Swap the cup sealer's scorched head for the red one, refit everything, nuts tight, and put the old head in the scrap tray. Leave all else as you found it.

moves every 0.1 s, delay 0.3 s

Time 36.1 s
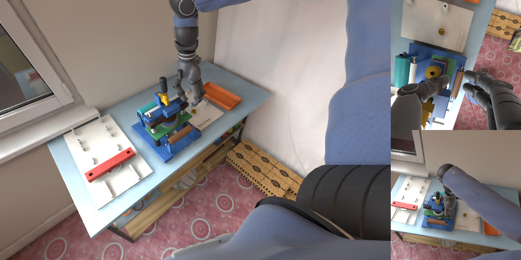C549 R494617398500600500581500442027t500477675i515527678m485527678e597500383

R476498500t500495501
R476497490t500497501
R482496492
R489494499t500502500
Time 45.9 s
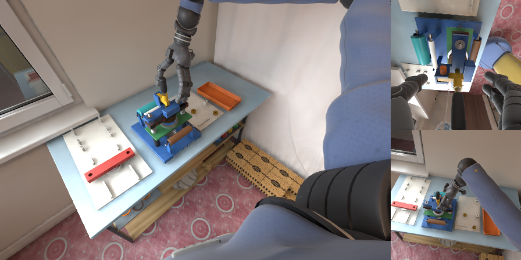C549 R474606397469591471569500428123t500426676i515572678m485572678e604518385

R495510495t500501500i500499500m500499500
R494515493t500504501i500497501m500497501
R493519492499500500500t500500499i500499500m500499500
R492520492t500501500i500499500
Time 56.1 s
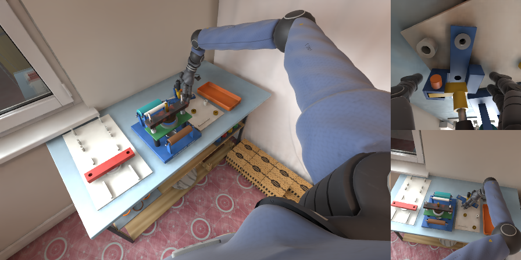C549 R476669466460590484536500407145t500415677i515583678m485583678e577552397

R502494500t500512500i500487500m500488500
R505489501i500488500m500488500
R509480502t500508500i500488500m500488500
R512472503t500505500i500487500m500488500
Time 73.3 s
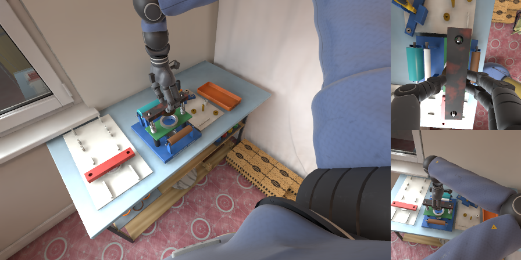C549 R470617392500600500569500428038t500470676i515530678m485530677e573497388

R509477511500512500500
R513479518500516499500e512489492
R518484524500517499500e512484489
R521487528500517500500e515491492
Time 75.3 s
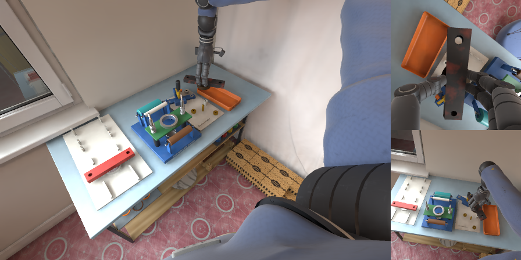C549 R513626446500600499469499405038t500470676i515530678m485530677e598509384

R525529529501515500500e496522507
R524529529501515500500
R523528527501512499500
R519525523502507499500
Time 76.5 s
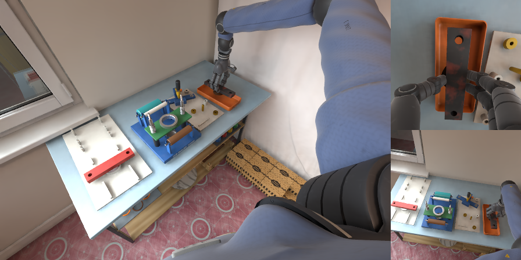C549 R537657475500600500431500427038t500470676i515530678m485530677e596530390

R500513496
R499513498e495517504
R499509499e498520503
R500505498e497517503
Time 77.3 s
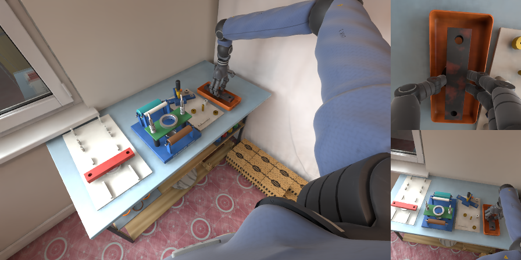C549 R537665474500600500431500427038t500470676i515530678m485530677e597538391

hold
R500497499
hold
hold
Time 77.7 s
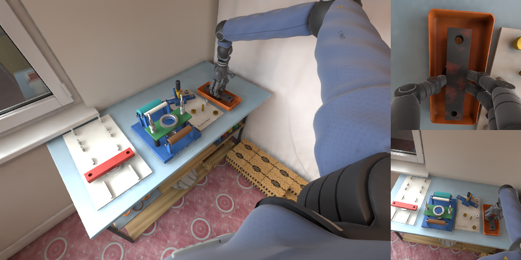C549 R537666474500600501432500427038t500470676i515530678m485530677e597538391

hold
R499499498t500524492i500480494m500481495
Rt500510497i500491498m500492498
R500498499t500499500i500501500m500501500
Rt500498500i500502500m500502500
Rt500498500i500503500m500503500
Rt500497500i500503500m500503500
Rt500490500i500509500m500509500
Rm500508500
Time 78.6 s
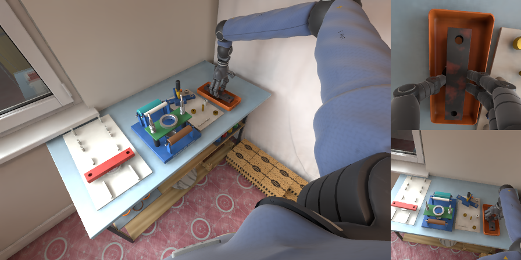C549 R537666475500600500432500427042t500468676i515532678m485532678e597538391

hold
hold
hold
hold
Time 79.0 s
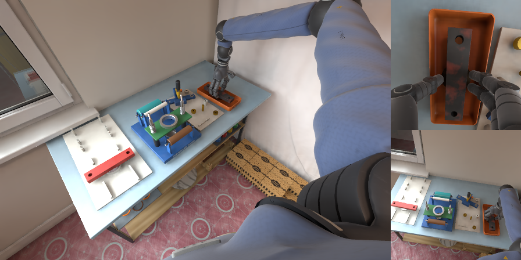C549 R537666474500600500432500427057t500460676i515539678m485539678e597538391

hold
R499494498
R499488498
R499477498500499500500
R497467497500498500500
R487461491500493500500
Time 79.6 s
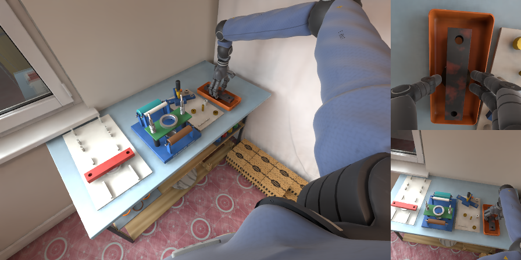C549 R537665474500600500432500427061t500457676i515541678m485541678e597538391

R477460484500488500500e493480500
R468465478500487500500e490481501
R462472474500487499500e487484502
R459478471499488499500e485488503
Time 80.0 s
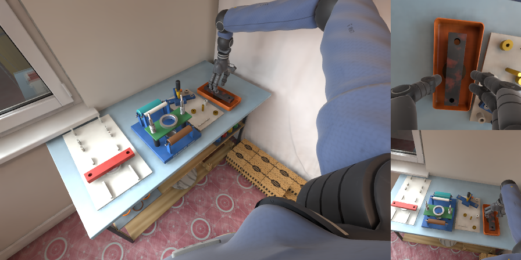C549 R535653473499600501435500424061t500457676i515541678m485541678e599532389

R457481470499488500500e483490504
R458483470499488500500e483492504
R459484470499488500500e482492504
R457484469500488500500e478492505
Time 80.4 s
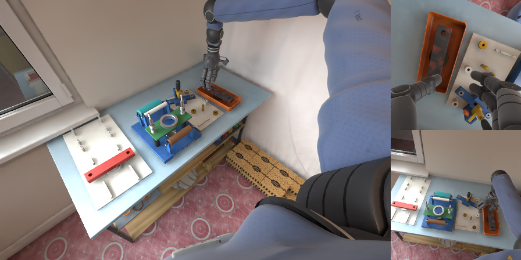C549 R520641463500600501451501413061t500457676i515541678m485541678e595524390

R457485469500489500500e479491504
R457487469499489500500e476493505
R458488469499488500500e475494505
R457490469499488501500e474493504
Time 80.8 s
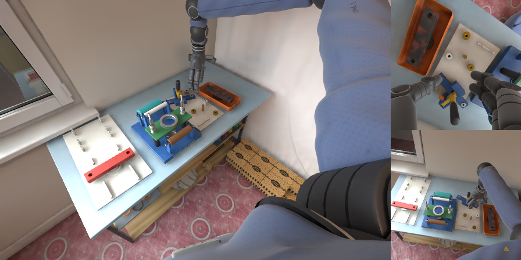C549 R502635450500600501468501405061t500457676i515541678m485541678e588519391

R457490469499489501500e473494504
R457490468500489500500e470491503
R457491468500488500500e465481500
R458492467500488500500e465482499
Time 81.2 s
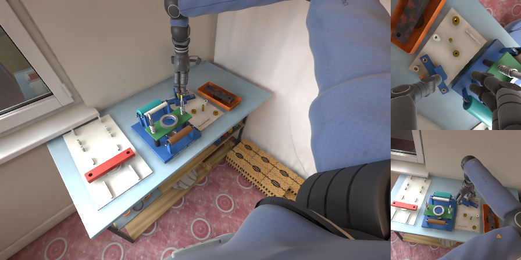C549 R483630437500600500485500401061t500457676i515541678m485541678e578514392

R458493466500489500500e467490500
R459495465499489500500e467496501
R460497465499488501500e468498501
R461499463500488501500e468498500
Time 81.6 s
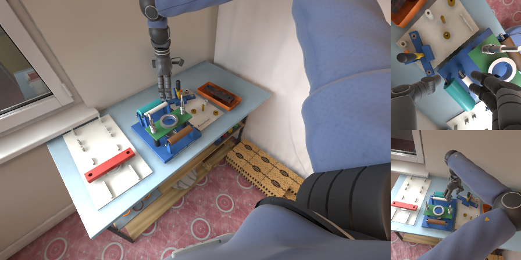C549 R465627424500600501502501400061t500457676i515541678m485541678e563507393

R462500461500488500500
R464502461500488500500
R465505459500488500500
R467508458499488501500
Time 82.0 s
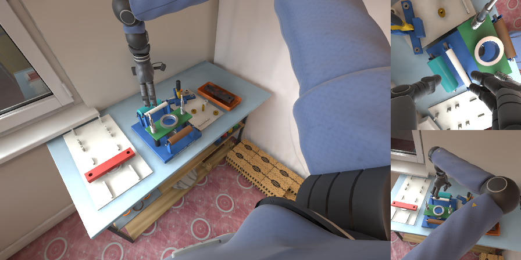C549 R447626409500600500519500402061t500457676i515541678m485541678e549504392

R469511457499488501500e468505498
R472515457500489500500
R474516457500489500500
R476519457500489500500
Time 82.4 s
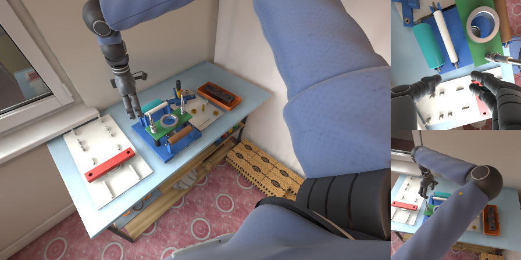C549 R432629392500600500537500407061t500457676i515541678m485541678e534505392

R477522457500489501500
R478524456499489501500e468515496
R479524458499489500500
R481523460500492500500
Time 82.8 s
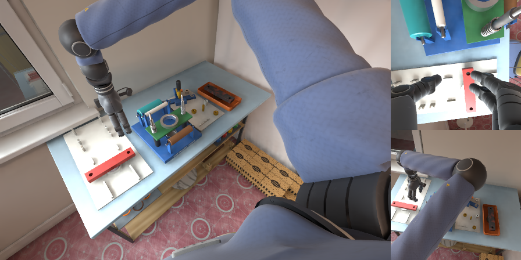C549 R421636374501600500552500415061t500457676i515541678m485541678e519508390

R482521463500496501500
R487515472
R492510482
R496504491500500500500
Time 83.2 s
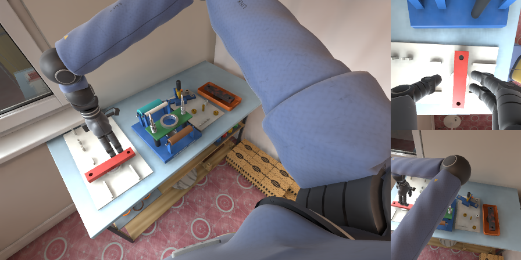C549 R412647357501600500564500424061t500457676i515541678m485541678e504514388

hold
hold
hold
hold
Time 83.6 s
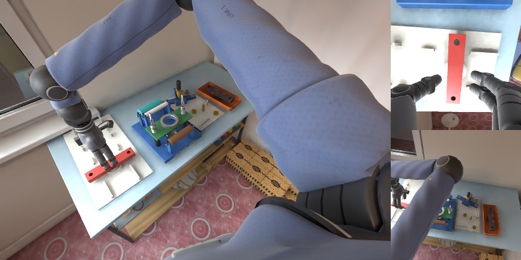C549 R408653348500600500565500424061t500457676i515541678m485541678e497518386

hold
R499500499
hold
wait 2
R500505500i500499500
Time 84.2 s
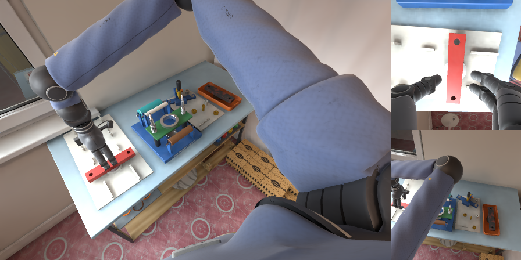C549 R408653348500600500565500424061t500457676i515541678m485541678e497518386

R500512501t500507499i500494499m500494499
R500519501t500503501i500497500m500497501
R500522501t500509499i500493499m500493499e495515501
R500520500t500499501i500501501m500501501
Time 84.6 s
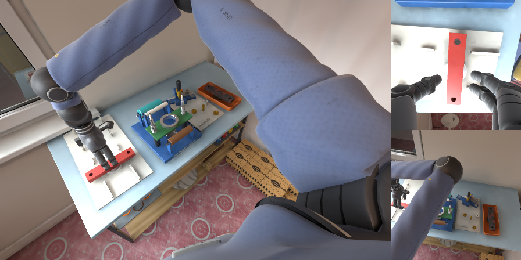C549 R408655349500600500565500424061t500458676i515541678m485541678e497519387

R500514499
R500507498t500496501
Ri500501500m500501500
hold
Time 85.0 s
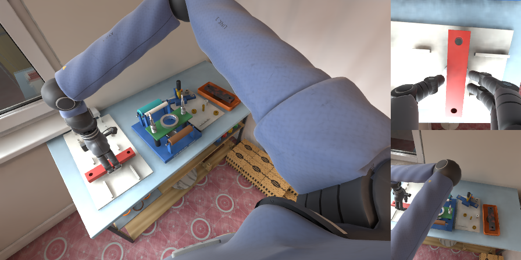C549 R408664349500600500565499424051t500463676i515537678m485537678e495525387

hold
Rt500505500i500495500m500496500
Ri500494500m500495500
Rt500505500m500495500
Rt500505500i500494500m500495500
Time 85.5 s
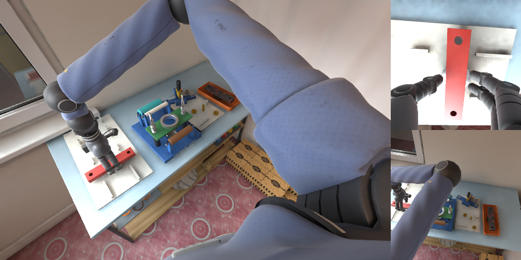C549 R408665349500600500565500424055t500460677i515538678m485538678e495526387

Rt500505500i500494500m500495500
Rt500505500i500494500m500495500
Rt500501500i500498500m500499500
Rt500512496i500491497m500492498
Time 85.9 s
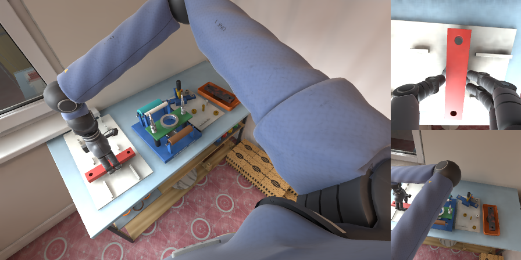C549 R408665349500600500565500424044t500466677i515532678m485533678e495526387

Rt500523492i500482494m500484495
Rt500530488i500476492m500478493
Ri500477492
Rt500529488i500476492m500478493
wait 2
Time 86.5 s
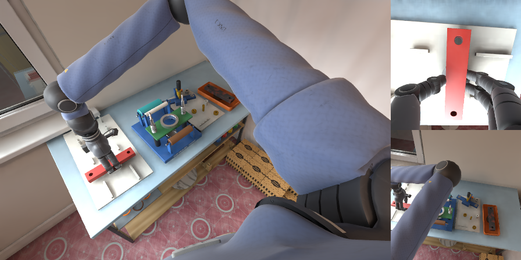C549 R408665349500600500565500424038t500470676i515530678m485530678e495526387

hold
R500493499
R500485499
R500476500
R501467501
R505460507e515475500
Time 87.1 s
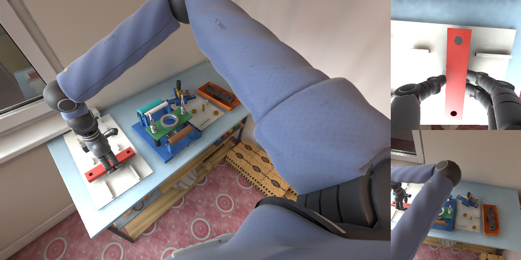C549 R408664349500600500565500424038t500470676i515530678m485530678e495526387

R511455514500499500500e522471501
R515455520e530470503
R519456524e533473503
R521459526500499500500e534475502
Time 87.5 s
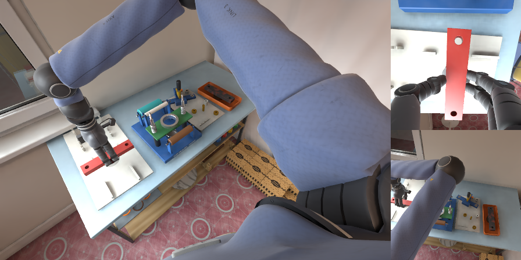C549 R410650352500600500565500424037t500470676i515530678m485530678e499518387

R521460527e534476501
R523461528e534477500
R524463529500499499500e534479499
R526465529e535482499
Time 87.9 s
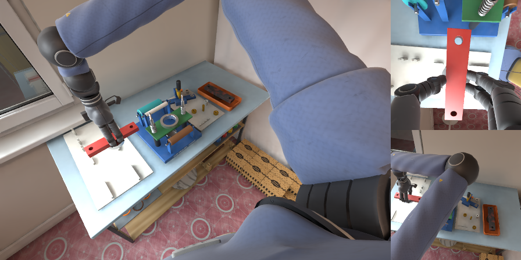C549 R418632362499600500567500425037t500470676i515530678m485530678e513505388

R527466529e536483498
R530468528500499500500e537483497
R533470527
R537473525
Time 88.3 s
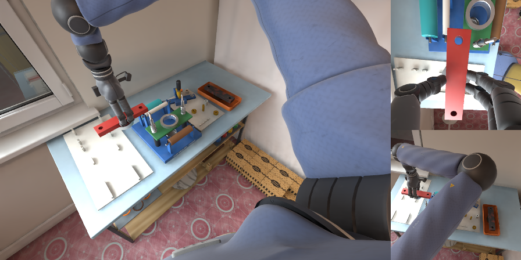C549 R429618375500600500567500426037t500470676i515530678m485530678e529495388

R540478522501499499500
R544487516e543496497
R546494511e545500497
R545503505500499500500e543505498
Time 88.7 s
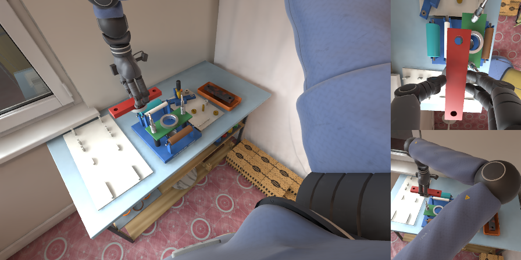C549 R445606387499600499568500427037t500470676i515530678m485530678e547489386

R539509500e536508499
R527509498
R515506498
R505502498
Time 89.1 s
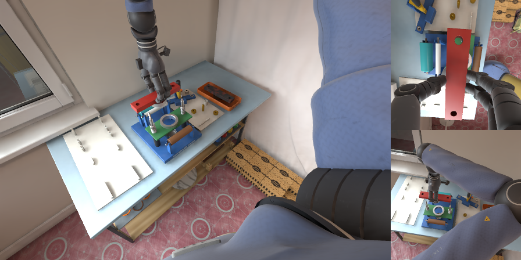C549 R464606392499600500569500428037t500470676i515530678m485530678e566489385

hold
hold
R500496498
hold
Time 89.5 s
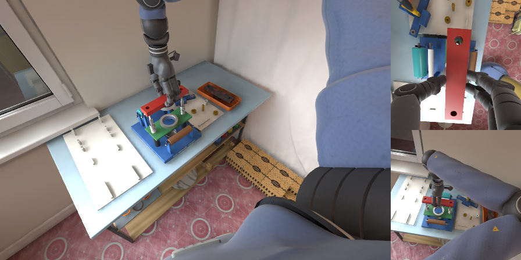C549 R470610392499600500569500428037t500470676i515530678m485530678e574491385

hold
hold
R499496498
hold
hold
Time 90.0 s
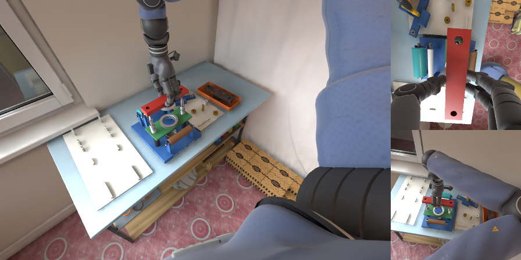C549 R470610391500600500569500428037t500470676i515530678m485530678e574491385

hold
R500502499
R500507499500501500500
R500512500
R499514500
R499513498
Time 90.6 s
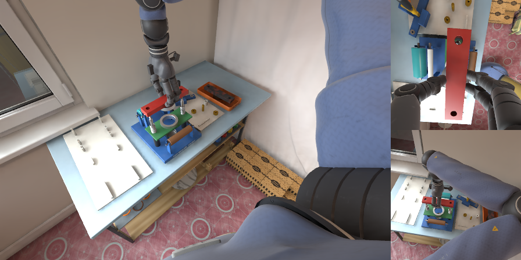C549 R470610391500600500569500428037t500470676i515530678m485530678e574491385

R499509498
R500503498
hold
hold
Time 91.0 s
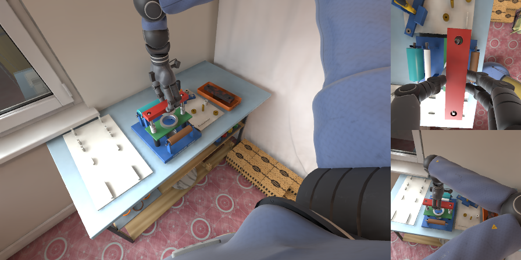C549 R470618391500600499569500427037t500470676i515530678m485530678e573496387

hold
R499497499
R499498499
R499500499
R500502498
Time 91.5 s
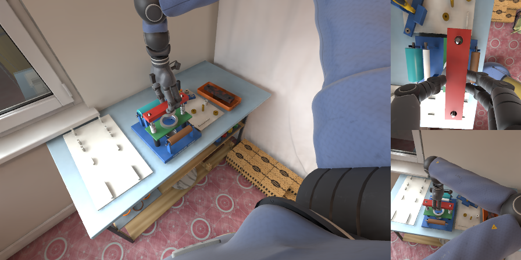C549 R470619392500600500569500427037t500470676i515530678m485530678e573497388

R500502498e499502501
R500502499e499502501
R499502499e499503501
R499503498
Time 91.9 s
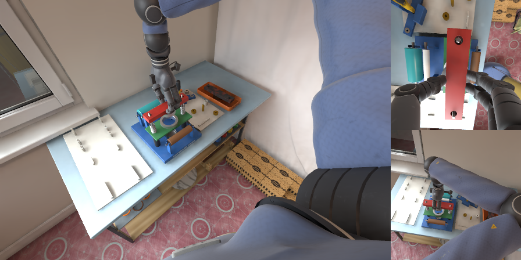C549 R470620392500600500569500427037t500470676i515530678m485530678e573497388

R499502499
R500502499
R500502498
R499502498
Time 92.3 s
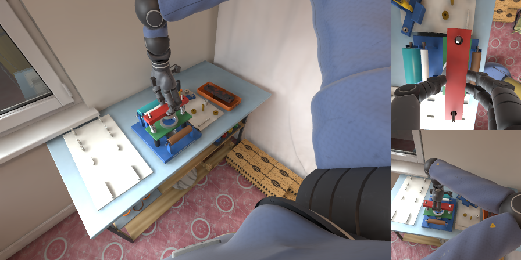C549 R470623392500600500569500427037t500470676i515530678m485530678e572498388

R499502499
R500502499
R500502498
R500502498
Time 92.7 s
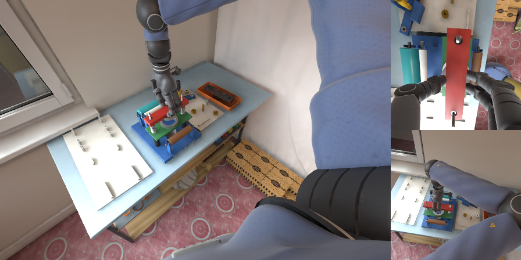C549 R470625392500600500569500427037t500470676i515530678m485530678e571499389

R499502499
R499502499
R500502499
R500502498
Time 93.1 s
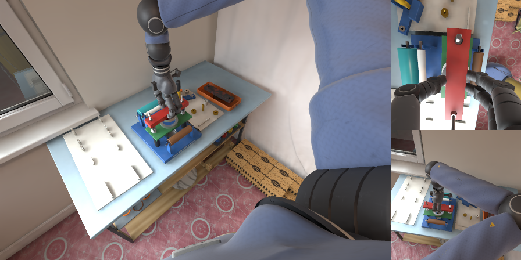C549 R470627392500600500569500427037t500470676i515530678m485530678e571501389

R500502498
R500497499
hold
hold
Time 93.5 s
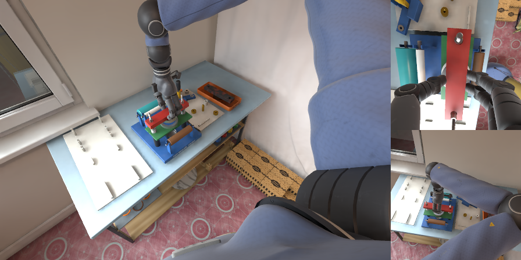C549 R470629392500600500569500427037t500470676i515530678m485530678e571502390

hold
hold
hold
R499499498t500526491i500478493m500479493
Rt500512497i500490498m500490498
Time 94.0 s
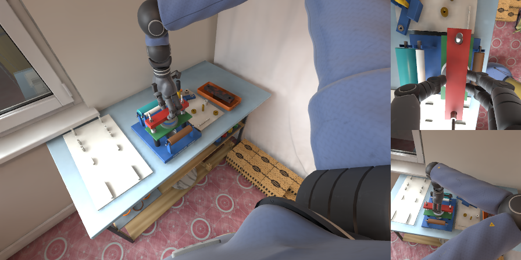C549 R470629392500600500569500427037t500470676i515530678m485530678e571502390

Rt500499500i500501500m500501500
Rt500499500i500502500m500502500
Rt500498500i500503500m500503500
Rt500497500i500503500m500504500
R500499499t500493500i500507500m500507500
Rm500505500
Ri500504500
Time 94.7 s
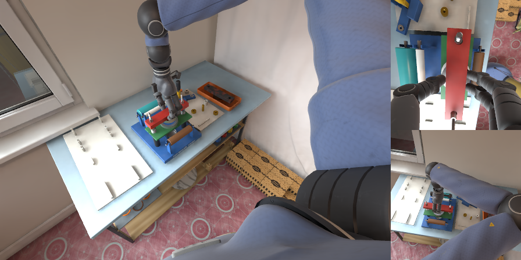C549 R470629392500600500569500427043t500467677i515533678m485533678e571502390

hold
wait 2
R499493499t500506500i500493500m500494500
R500486499t500512500i500487500m500488500
R501476500t500512500i500487500m500488500
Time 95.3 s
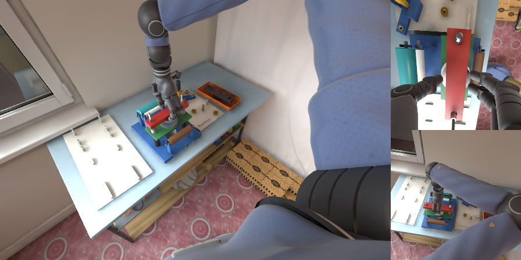C549 R470629392500600500569500427056t500460677i515539678m485538678e571502390

R504469502500501499500t500504499i500496499m500497499
R513466510500503498500t500513496i500490497m500490497e515484491
R523468520500504498500t500504499i500496499m500497499e522487490
R531474527499504498500t500512497i500490498m500490498e527491490
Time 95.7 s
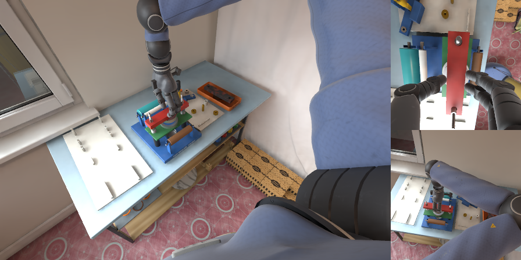C549 R470623392499600500569500427035t500470677i515528679m485529678e573500389

R535483529499504498500t500496502i500503501m500502501e527497492
R535495531500504498500e524504495
R533509531500504498500m500504502e519510499
R529521531500503498500i500502501
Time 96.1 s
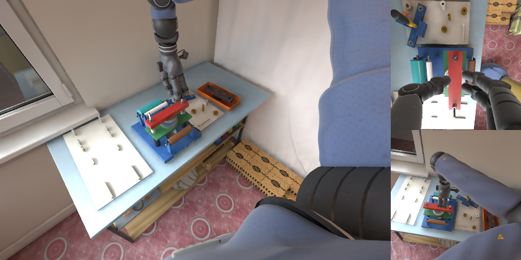C549 R480611400501600499565498424020t500479674i515521677m485522676e581494385

R525529529500503498500
R521535527501503498500
R518538526501503498500
R514539524501503499500e497523509
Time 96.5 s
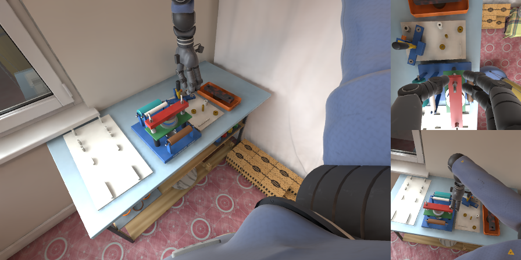C549 R494614414503600498561496421027t500474676i515524678m485525678e590497383

R512541524501503499500e494522509
R512541523501503499500e492524510
R511541522500502499500e492525510
R510539521501502500500e493524509
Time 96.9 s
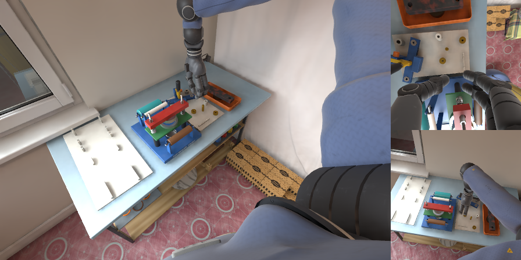C549 R502630426506600497557494418028t500474676i515525678m485525678e590506386

R508534519e497528508
R506523513501501500500e501527506
R504514506e502522504
R501505502e502512502
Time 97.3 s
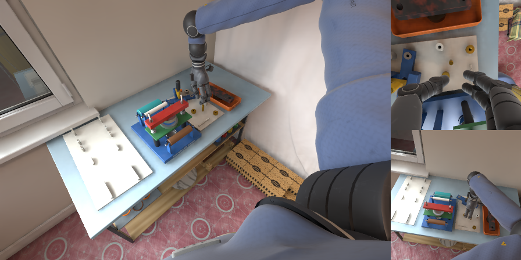C549 R508649436507600496554493416028t500474676i515525678m485524678e587515390

Re501506501
hold
hold
R498502499
